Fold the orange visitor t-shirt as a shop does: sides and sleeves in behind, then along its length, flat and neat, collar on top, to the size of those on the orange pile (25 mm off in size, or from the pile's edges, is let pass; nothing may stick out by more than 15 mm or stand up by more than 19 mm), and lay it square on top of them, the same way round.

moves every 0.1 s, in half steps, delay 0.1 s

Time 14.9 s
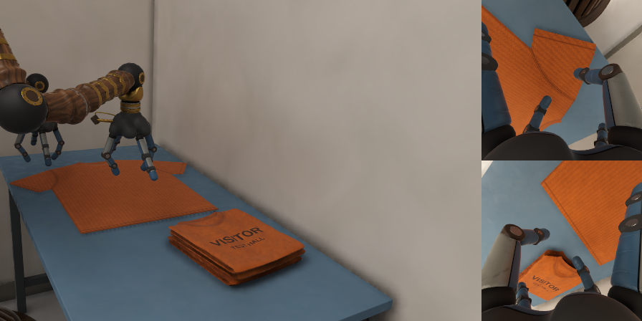C517 R420622599500600500576500565065t500459679i643500660m500543679r357500660e380559502 L313648690500600500416500446065t500541679i646500657m500457679r354500657e229580628

R467538492500504500500t500508497i502500498m500489496r498500498 L484516492t500492497i498500502m500512496r502500502
R467540492500504500500t500502500i503500497m500498500r497500497 L484518492t500498500i500500501m500502500r499500500
R467542492500504500500t500503499i503500497m500495498r497500497 L484516492t500495498i499500501m500507497r501500501
R464544493500504500500t500512495i500500499m500483493r500500499 L484516492t500487495i497500503m500518492r504500503
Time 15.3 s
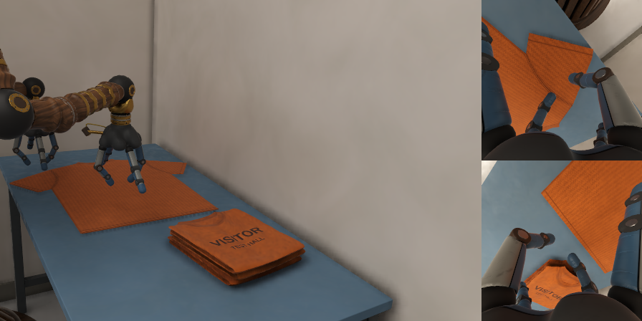C517 R413632597500600500578500562046t500467678i643500661m500533678r357500661e374561500 L310651689500600500416500446045t500532678i646500658m500468678r354500657e226579626

R464544493500504500500t500501500i503500497m500499500r497500497 L484516492t500498499i500500499m500503499r501500500
R465542491500504500500t500506498i502500498m500491497r498500498 L484516492t500495498i499500501m500508497r501500500
R468540490500504500500t500493504i508500493m500509505r495500496 L484516492t500508504i503500497m500489506r492500492
R467540492500504500500i505500496 L484516492
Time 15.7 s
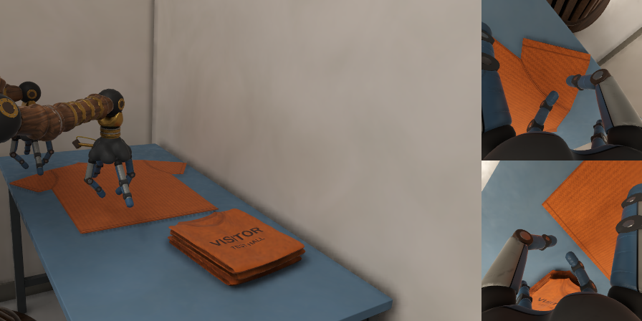C517 R407641595500600500580500560032t500473676i640500663m500525676r360500663e369563498 L308654687500600500416500446029t500526676i644500659m500477674r361500664e224578625

R467540492500504500500t500494502i505500496m500508503 L484516492m500491504
R467540492500504500500r496500496e488500493 L486516492i504500496r495500496
R469538490500504500500e505492491 L487516495r495500496
R471534493500504500500i502500498r497500497e519484490 L487514495i505500496
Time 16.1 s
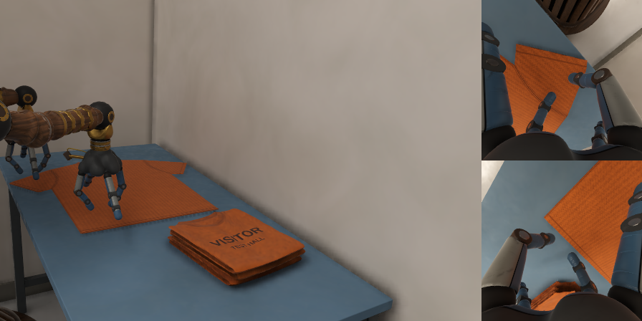C517 R399651593500600500582500557044t500468679i644500659m500532679r357500660e366563496 L304659685500600500416500446044t500532679i643500661m500468679r357500660e222576623

R472532494500504500500i502500498r496500496e511490493 L486512492
R475530493e495500496 L488512493i502500498
R477528493500502500500e491504496 L488512493
R480524497i503500497r495500496e508494497 L489508496
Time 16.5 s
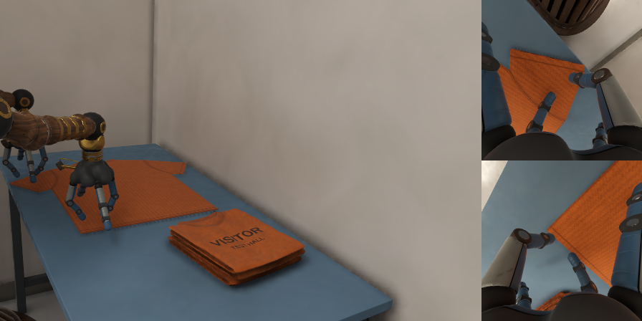C517 R393659591500600500583500555045t500468679i644500660m500532679r357500660e366562495 L302662683500600500416500446044t500532679i646500657m500468679r355500659e220575621

R482520495500502500500e525484497 L491506496
R490510498r498500498e520488497
R494502500 L498502499
hold
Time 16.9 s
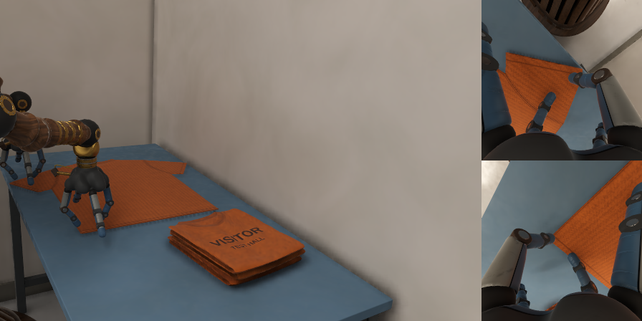C517 R391663591500600500584500554045t500468679i644500660m500532679r354500657e370560495 L301663683500600500416500446044t500532679i646500658m500468679r355500659e219575621

hold
hold
R499506497 L496508500
R498514495 L494514500
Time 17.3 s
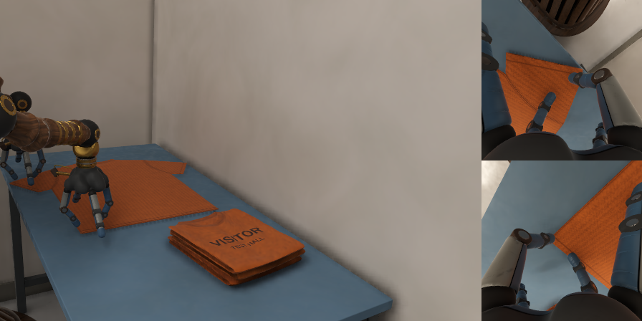C517 R391663591500600500584500554045t500468679i644500660m500532679r354500658e370560494 L301663683500600500416500446044t500532679i646500658m500468679r355500659e219575621

R497518492 L492516499
R497516492 L492516499
R497510497
R498504499 L496500499
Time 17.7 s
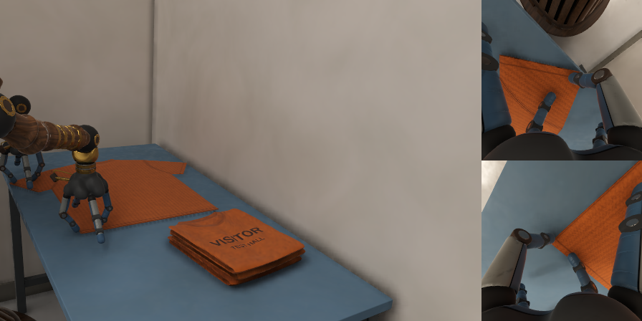C517 R390667589500600500584500554045t500468679i644500660m500532679r354500658e369560494 L300667682500600500416500446044t500532679i646500658m500468679r355500659e219575621

R498504499
R498504499 L497500501
R496504500 L497502501
hold
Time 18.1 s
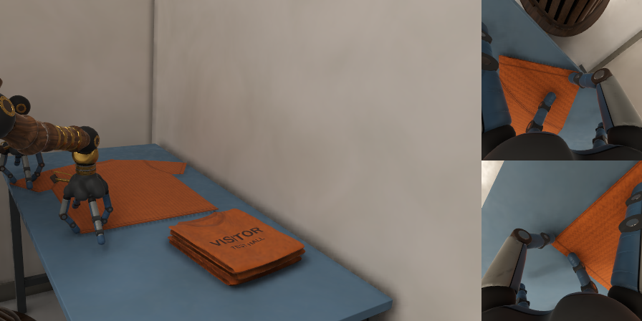C517 R391668589500600500584500554044t500468679i644500660m500531678r354500658e369561494 L300667682500600500416500446044t500532679i646500658m500468679r355500659e219575620

Rm500502501 L498502499
Rm500502502
hold
Rm500503502 L497502501
Rm500503502 Lm500499500
R498504499
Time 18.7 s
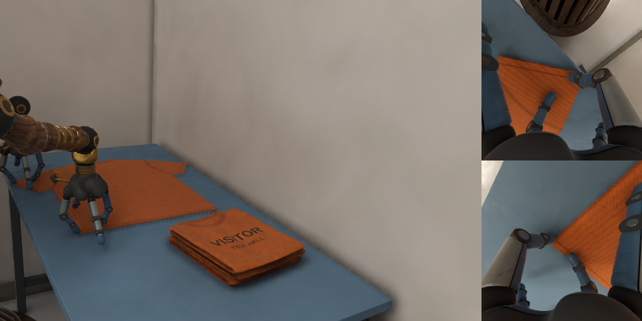C517 R391668589501600500584499554043t500468679i644500660m500531678r354500658e369561494 L300667682500600500416500446044t500532679i646500658m500468679r355500659e219575621

Lt500501500
Rm500504502
R496504499499500502500
Rm500505503 L498502499
hold
Lt500501501
Rm499506503 L498504499
R496502499 Lm500499501
hold
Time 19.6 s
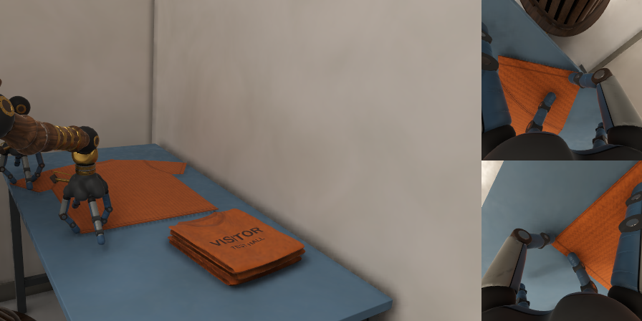C517 R390668589501600500584499554044t500468679i644500660m500531679r354500658e369560494 L300667682500600500416500446044t500532679i646500658m500468678r355500659e219575621

R498504499
Lm500498501
Rm499506502
hold
Lt500502501
Ri502500498m499505502 Lt500501501m500499501r499500499
Rt500504500m500497501 Lt500495500m500504500
Rm500496500
Rt500504500i503500497m500495500 Lt500495500m500505500
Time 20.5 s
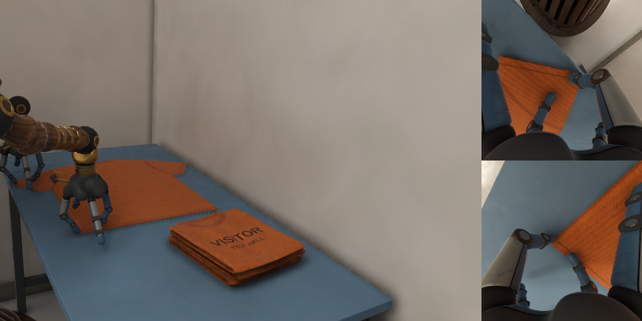C517 R391667589500600500584499554041t500470679i643500661m500530679r354500658e369560494 L300667682500600500416500446040t500529679i646500658m500470679r356500659e219575621

Rt500504500m500496500 Lt500495500m500504500
Rt500504500m500496500 Lt500496500m500504500
Rt500504500m500497501 L496504500t500495500m500504500
R496504500t500504500m499497501 Lt500496500m500504500
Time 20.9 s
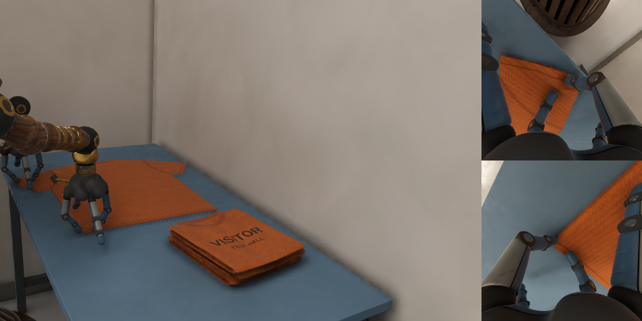C517 R391668589500600500584500554030t500475679i642500661m501524678r354500658e369560494 L300667682500600500416500446028t500522678i646500658m500475678r356500659e219575621

Rt500504500m499497501 Lt500496500m500504500
Rt500504500m500497501 Lt500496500m500504500
Rt500504500m500497501 L498506499t500496501m500504501
Rt500504500m500497501 Lt500496501m500504501
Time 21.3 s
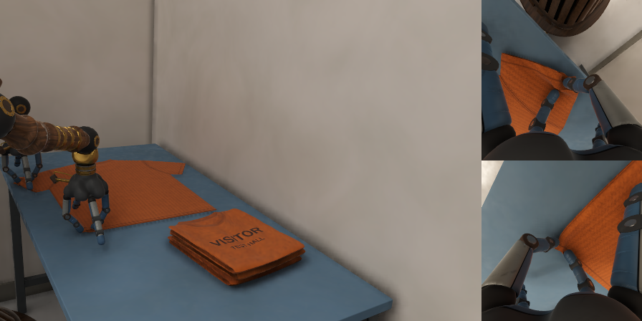C517 R391668589500600500584500554018t500481679i642500661m500518678r354500658e369560494 L300668682500600500416500446015t500515678i646500658m500481678r356500659e219575621

Rt500504500m500497501 Lt500496501m500504501
Rt500504500m500497501 Lt500496500m500504500
Rt500504500m500497501 L496506500t500495500m500505500
Rt500505500m500497501 L496504500t500496500m500504500
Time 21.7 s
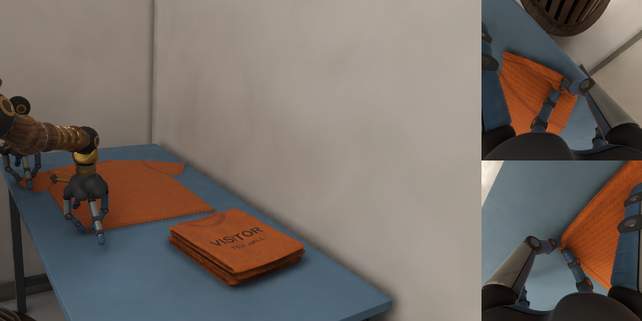C517 R391668589500600500584500554009t500485679i642500661m500514678r354500658e369560494 L300667682500600500416500446004t500509678i646500658m500486678r356500659e219575621

Rt500505500m500497501 Lt500496501m500504501
Rt500505500m500497501 Lt500495501m500505500
Rt500505500m500502501 Lt500493497i499500501m500510495
Rt500506499 Lt500481487i494500505m500528482r502500501
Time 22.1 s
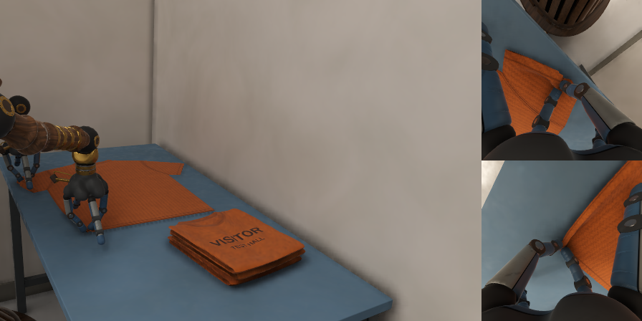C517 R390667589500600500584500554001t500490680i642500661m500510679r354500658e369560494 L300667682500600500416500446000t500506681i646500658m500487681r356500659e219575621

Rt500508500 L498506499t500471478i493500506m500542468r506500505
R500504500t500507500m500499500 L498504499t500468476i492500506m500544464r508500506
Rt500514491i502500498m500480489r504500503 Li492500506r506500505
Rt500523481i498500502m499465476r507500506 Li492500506r504500503
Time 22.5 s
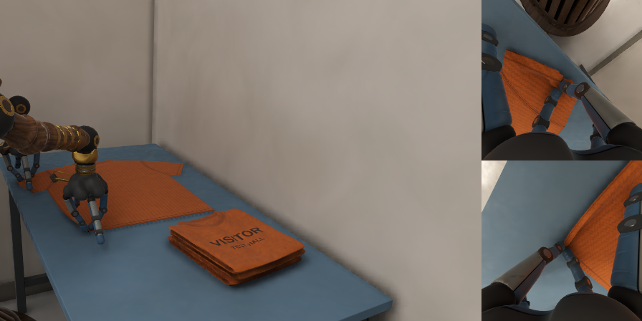C517 R390667589500600500584500554000t500496681i642500661m501512679r354500658e369560494 L300667682500600500416500446000t500506680i638500664m500488680r367500668e219575621

Rt500528476i494500504m499459467r508500506 Li492500505r502500501
Rt500528477i493500505r508500506 Li492500505
Rt500528478i492500506r508500506 Li492500505r502500501
R496502500i492500505r508500505 Li492500505r505500503
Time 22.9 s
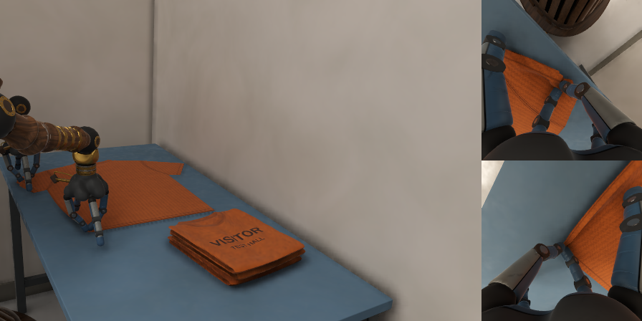C517 R391668589500600500584500554000t500496678i635500666m501508677r364500665e369561494 L300667682500600500416500446000t500506680i628500671m500488680r370500670e219575620

R496504500i492500505r508500505 Li492500504r506500503
Ri494500504r508500505 L497506501r505500503
R498504499i493500504r508500505 Li496500502r504500502
Ri495500503r509500505 Li496500502r505500502
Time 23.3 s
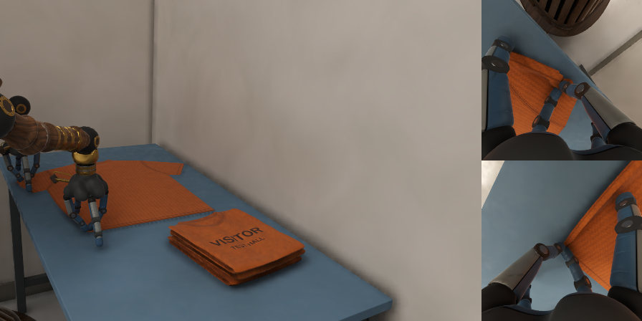C517 R390668589500600500584500554000t500496678i626500672m501508677r374500672e369560494 L300667682500600500416500446000t500506680i619500676m500488679r376500674e219575621

Rr508500504 L498504499r503500502
Ri498500501 Lr504500502
Rr504500502 Li499500500
Lr501500500
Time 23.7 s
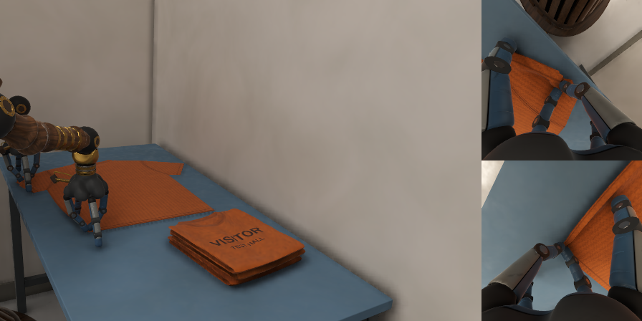C517 R390668589500600500584500554000t500496678i621500675m501508677r383500676e369560494 L300667682500600500416500446000t500506680i616500677m500488680r381500676e219575621

Ri499500500 Lr501500500
Ri499500500 L496506500r501500500
Ri498500501 Lr503500501
Ri497500501
Ri497500501 L498504499
hold
Ri498500501
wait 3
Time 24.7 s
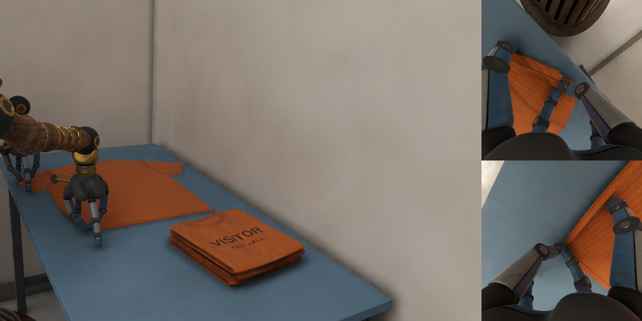C517 R390668589500600500584500554000t500496678i616500677m501508677r385500677e369560494 L300667682500600500416500446000t500506680i615500677m500488680r385500677e219575621

hold
R496502499
R496494499 L496496499
R494484498 L493488497
R489476496 L489482496
R486474492 L486478492
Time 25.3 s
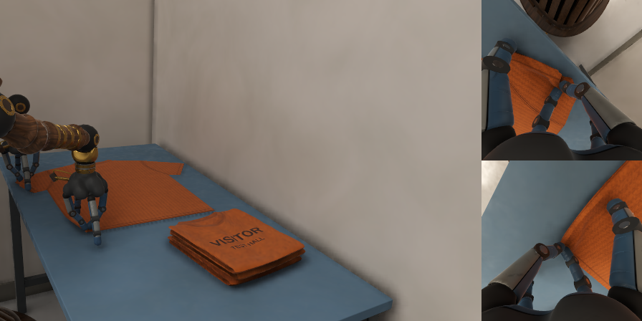C517 R390665588500600500584500554000t500496678i615500677m501508677r385500677e369559493 L299665682500600500416500446000t500506680i615500677m500488680r385500677e218574620

R481478488 L483480489
R478482490 L479484488
R486490492 L485490494
hold
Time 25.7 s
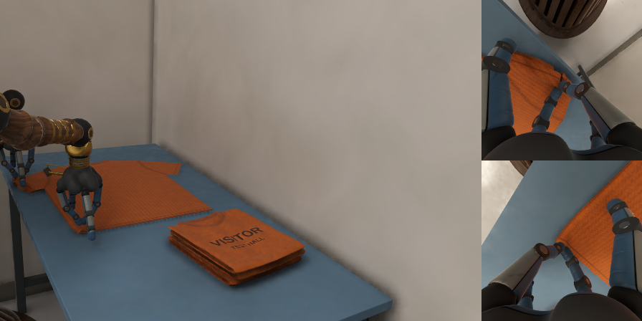C517 R386661586500600500584500554000t500496678i615500677m501508677r385500677e369557489 L295661680500600500416500446000t500506680i615500677m500488680r385500677e214572617

Rt500527478
hold
L498500499
Rt500523483i494500502m499469476r506500502
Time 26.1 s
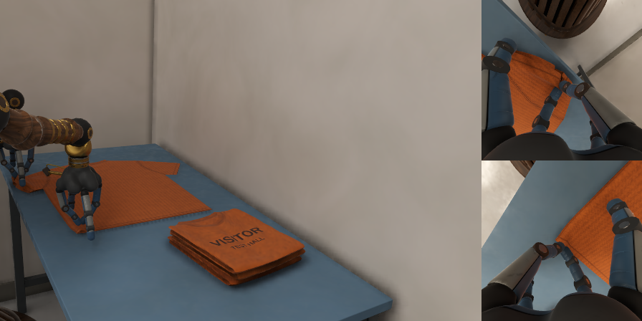C517 R386661586500600500584500554000t500495678i615500677m501507677r385500677e369557489 L296661680500600500416500446000t500506680i615500677m500488680r385500677e214572617

Rt500517488i491500503m499477484r509500503 L496500499
Rt500510492i491500503m499486490r509500503
Rt500504496i491500503m499495496r509500503 L498500499
Rt500500499i501500500m499501500r499500500
